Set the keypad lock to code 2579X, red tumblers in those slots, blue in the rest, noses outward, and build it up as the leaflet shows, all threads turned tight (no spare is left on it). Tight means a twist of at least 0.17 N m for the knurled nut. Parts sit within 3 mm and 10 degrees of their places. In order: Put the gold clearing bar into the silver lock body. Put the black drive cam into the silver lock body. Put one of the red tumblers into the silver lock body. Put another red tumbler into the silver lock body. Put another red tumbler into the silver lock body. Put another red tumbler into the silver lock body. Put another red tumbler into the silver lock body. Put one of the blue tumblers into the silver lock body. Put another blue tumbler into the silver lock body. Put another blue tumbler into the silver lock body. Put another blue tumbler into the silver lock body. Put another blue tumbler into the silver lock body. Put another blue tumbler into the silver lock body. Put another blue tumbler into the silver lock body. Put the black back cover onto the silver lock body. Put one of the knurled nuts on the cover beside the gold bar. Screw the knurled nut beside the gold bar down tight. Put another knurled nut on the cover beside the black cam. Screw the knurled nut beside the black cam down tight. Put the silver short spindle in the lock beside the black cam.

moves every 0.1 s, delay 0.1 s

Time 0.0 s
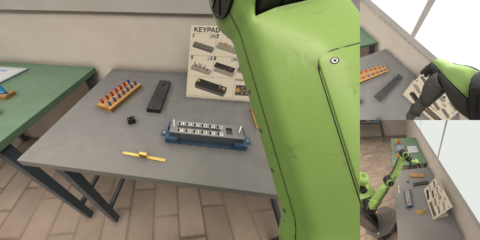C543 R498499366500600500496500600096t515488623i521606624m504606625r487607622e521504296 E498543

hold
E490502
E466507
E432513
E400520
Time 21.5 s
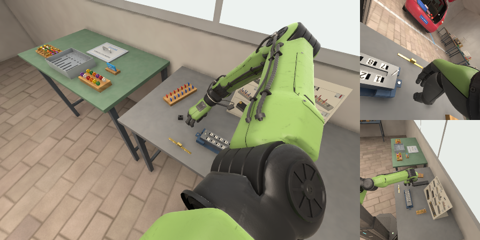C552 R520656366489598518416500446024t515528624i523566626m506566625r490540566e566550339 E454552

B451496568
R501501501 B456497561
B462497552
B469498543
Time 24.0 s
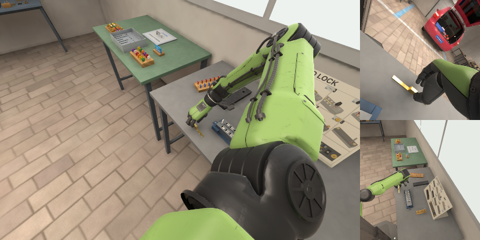C552 R521657366489598518416500446024t515528624i523566626m506566625r490540566e568550340 E454552

hold
R500501500
hold
hold
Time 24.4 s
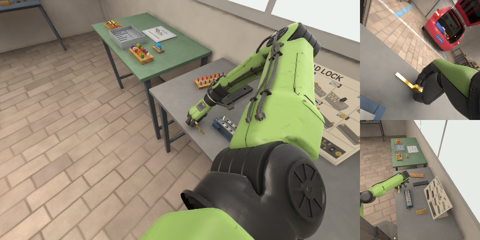C552 R520657366489598518416500446024t515528624i523566626m506566625r490540566e567550340 E454552

hold
Rt500505500i500495500m500496500
Ri500494500m500495500
Rt500505500i500493500m500495500
Rt500504500i500493500m500495500
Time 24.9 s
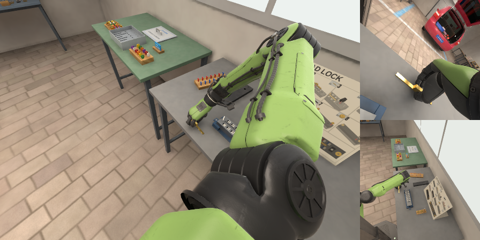C552 R520657366489598518416500446017t515531624i523562626m506563625r490540566e568550340 E454552

Rt500504500i500493499m500495500
Rt500504500i500493499m500495500
Rt500499500i500498500m500495500
Rt500502500m500499500
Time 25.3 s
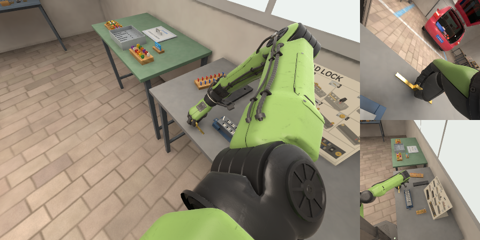C552 R520657366489598518416500446008t515534625i524556626m507557625r490540566e568550340 E454552

Rt501509497i499496498m500498498r500500499
Rt502517495i499493497m499496497r500500497
Rt502520493i498491496m499493496
Rm499492496r500500497
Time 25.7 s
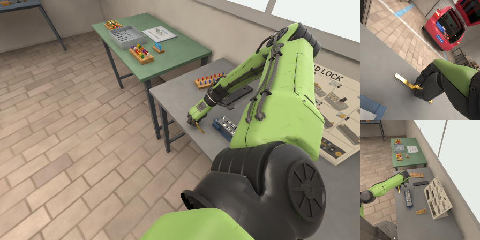C552 R520657366489598518416500446006t515535625i524555626m507556625r490540565e567550340 E454552

Rr500500497
Rt503517494
Ri498490497r500500497
hold
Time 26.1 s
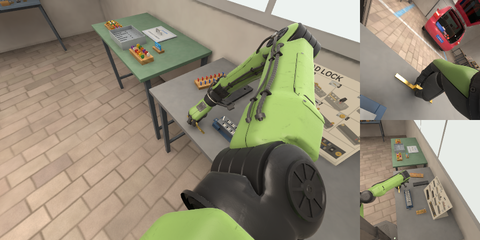C552 R520657366489598518416500446005t514536624i524555625m506556625r490540561e567550340 E454552

R500495500r500501497e500496500
R500487500e500487500
R500478500e500480500
R500473499r500501499e500477500
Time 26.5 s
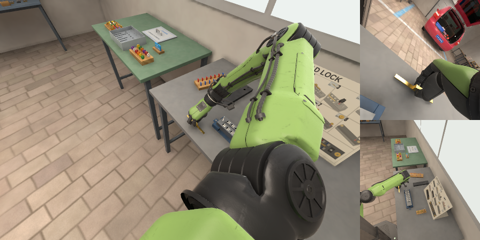C552 R520657366489598518416500446005t515536624i524555626m506556625r490541557e567550339 E454552

R500471498e500476500
R500473498e500477500
R500477499i498490496m500492497r500501499e500478500
R501485499e500483500
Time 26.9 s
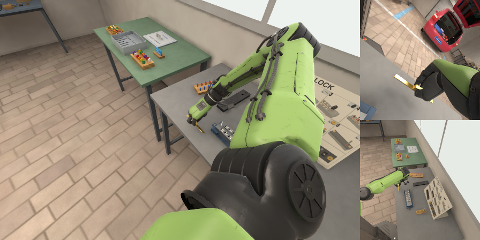C552 R520656366488598517416499446005t515536624i524555626m506556625r490542556e567550340 E454552

hold
R500500499
hold
hold
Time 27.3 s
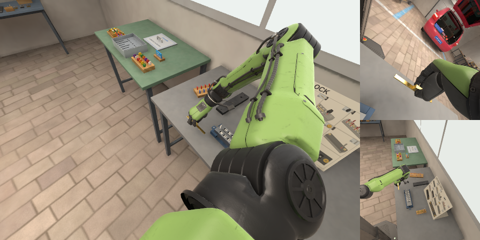C552 R521657366489598518416500446005t515535624i525554626m507556625r490543556e568550340 E454552

hold
R499497500
R500492500e500492500
R500485500e500486500
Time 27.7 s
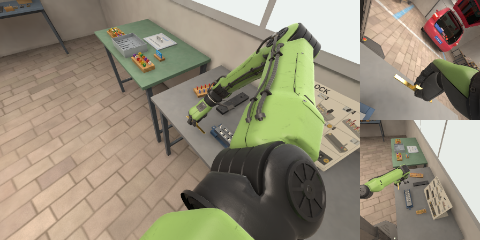C552 R520657366489598518416500446005t515535624i525554626m507556625r490543556e568550340 E454552

R500483499e500484500
R500488499e500488500
hold
hold
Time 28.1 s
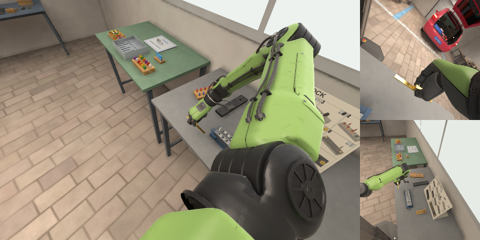C552 R520657366489598518416500446005t515535624i525554626m507556625r490543556e568550340 E454552

hold
hold
hold
R505499500499499501500
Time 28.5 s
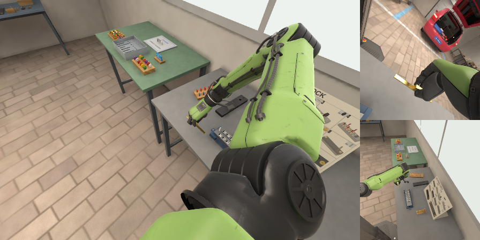C552 R521657366489598518416500446005t515535624i525554626m507556625r490543556e567550339 E454552

R512499501499497501500
R521500502498494502500
R525499502498493503500
R523499502498494503500
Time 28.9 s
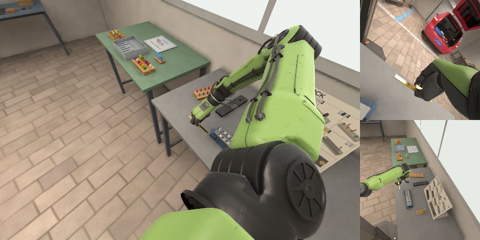C552 R524657366487598516417498444005t515535624i525554626m507556625r490543556e569552339 E454552

R517498501498496502500
R509498500
R502499499500499500500
R500500500
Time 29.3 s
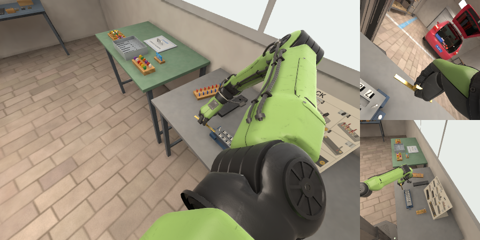C552 R532656367482598512422493438005t515535624i525554626m507556625r490543556e570553338 E454552

hold
R500500500500500499500 B499500499
Rt504518494m499492496 B490500489
B475501473
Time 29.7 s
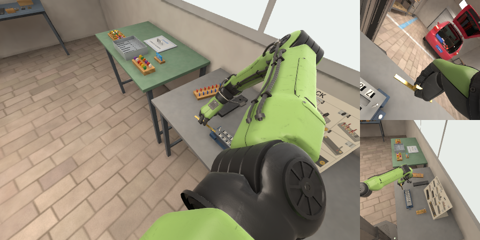C552 R533656367482598512422494437005t515535624i525554626m507556625r490543556e571553338 E454552

R503498498 B461502457
B456502451
R505498496 B460502458
B474501473
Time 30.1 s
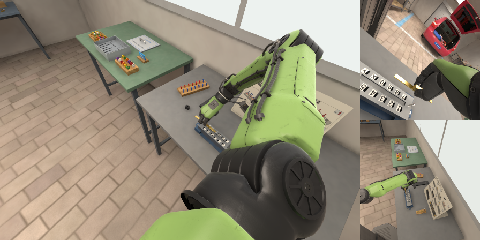C552 R533656367483598512422494437005t515535625i525554626m507556625r490543556e570553338 E454552

hold
R491501504
hold
hold
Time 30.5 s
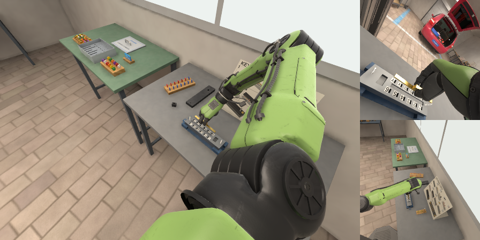C552 R533656367482598512422494437005t515535625i525554626m507556625r490543556e570553338 E454552

R504498497
hold
hold
hold
